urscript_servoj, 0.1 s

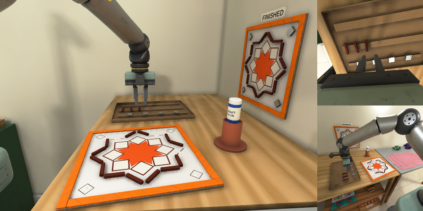R joints -34 46 23 77 -18 62 -32, 456 458 830, 0 -1 -100, 100 2 0, 24. Torso joints 403. Base. Camera 492 -230 1024, 5 96 -29, 100 -5 -1
servoj([-0.5971, 0.7947, 0.3948, 1.3353, -0.3198, 1.0793, -0.5510])
rq_move(199)
set_torso([0.403])
set_base([0.000, 0.000, 0.0000])

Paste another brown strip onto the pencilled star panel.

servoj([-0.6442, 0.8368, 0.3899, 1.2756, -0.3251, 1.0910, -0.5202])
set_base([0.000, 0.000, -0.0001])
